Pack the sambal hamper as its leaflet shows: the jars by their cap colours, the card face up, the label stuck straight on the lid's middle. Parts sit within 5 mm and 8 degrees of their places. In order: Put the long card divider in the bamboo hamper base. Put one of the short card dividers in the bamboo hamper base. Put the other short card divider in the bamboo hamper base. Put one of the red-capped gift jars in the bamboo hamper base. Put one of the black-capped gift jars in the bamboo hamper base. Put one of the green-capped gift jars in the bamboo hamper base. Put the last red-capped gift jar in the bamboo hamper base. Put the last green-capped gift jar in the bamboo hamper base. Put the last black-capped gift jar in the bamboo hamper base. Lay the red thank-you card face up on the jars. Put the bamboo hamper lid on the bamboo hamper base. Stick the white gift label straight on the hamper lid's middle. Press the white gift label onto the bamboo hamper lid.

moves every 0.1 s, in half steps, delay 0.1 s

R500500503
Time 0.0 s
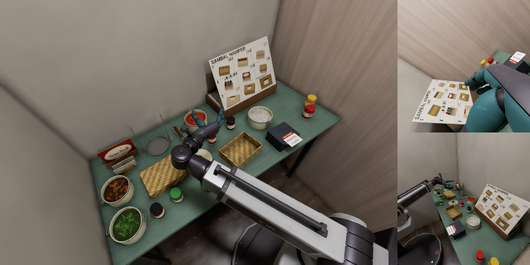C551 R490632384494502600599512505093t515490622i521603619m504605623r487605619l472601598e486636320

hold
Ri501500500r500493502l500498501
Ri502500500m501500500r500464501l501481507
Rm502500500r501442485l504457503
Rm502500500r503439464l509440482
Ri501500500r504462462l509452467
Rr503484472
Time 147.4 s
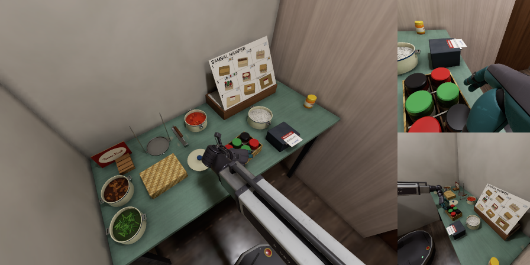C551 R521689367504585553599503488093t515490622i524603619m506604623r492531578l482533570e504641321

R481494498497492498500t500504500i500497501m500496500
R460488496495480496500t500508500i500494502m500492500
R439486493494472495500t500510500i500491503m500489500
R428484491491466493500t500511500i500492502m500489500
R421486491491464493500t500511500i500491502m500489500
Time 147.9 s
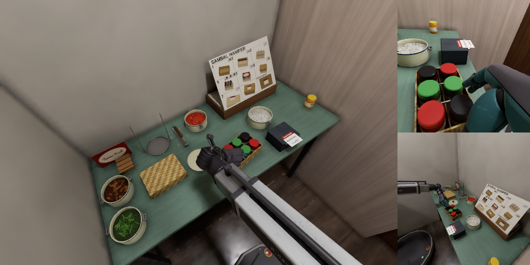C551 R509686366498587549600499506079t515501622i524595622m506594623r492531578l482533570e498639317

R421486491491462493500t500511500i500491501m500489500
R419488489491460493500t500510500i500490501m500489500
R418488491489460494500t500507500i500489500m500489500
R418490491491462495500t500505500i500489500m500489500
R418492491492462494500t500505500i500489500m500489500
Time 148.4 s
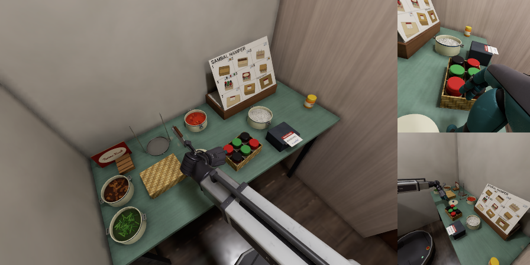C551 R487683363488591539592495540048t515514622i524579623m506576623r492531578l482533570e486635312

R418492491491462493500t500506500i500489500m500489500
R418492491491462493500t500507500i500489500m500489500
R416492490491460493500t500507500i500491500m500494500
R418492491491460493500t500508500m500496500
R418492491492462494500t500509500i500496500
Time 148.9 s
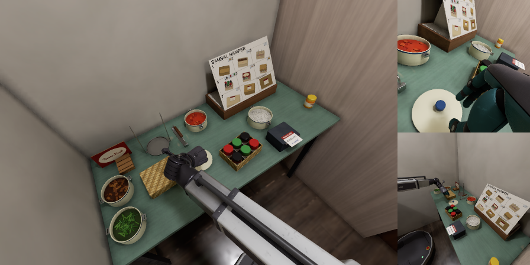C551 R466681360484595526572493569025t515524622i524564623m506563623r492531578l482533570e475632309

R416492490493462492500t500504500i500499500
R416492490493460489500t500504499i500496499m500497499r500500499l501500500
R417492493493460489500t500502500i500499500m500499500r499500500l501500501
R415492491493462492500t500504500
R416492490493462492500t500504499i499500500m500499499r500500499l501500500
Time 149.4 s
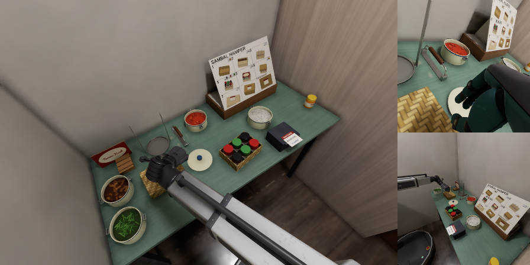C551 R444679357486598515544492590015t515531622i524561623m506561623r491531578l482532570e462629308

R415492488495462491500t500501500i500501500m500501500r500500499l500500501
R415492491496462489500t500501500i500501500
R415492491496462489500i501501500l500500501
R416492490497462490500
R416492490497460490500
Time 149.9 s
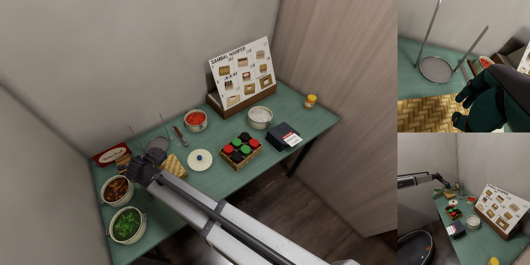C551 R424677354492599508513494599014t515533622i524562623m506562623r491531578l481532571e450627309

R416492490497462490500
R413492490497462490500
R415492488497462490500
R415492488497462490500
R416492490497462490500
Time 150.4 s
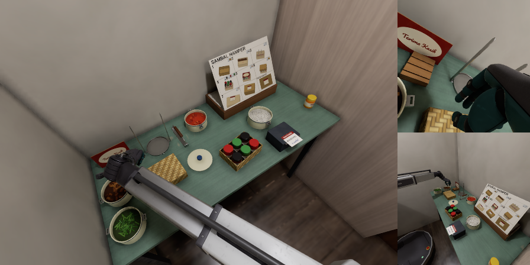C551 R399674351501600504475496597014t515533622i524562623m506562623r491531578l481532571e431623311

R423492490497464490500
R432492489499468492500
R445494492499474494500
R461496497500482497500
R480498499
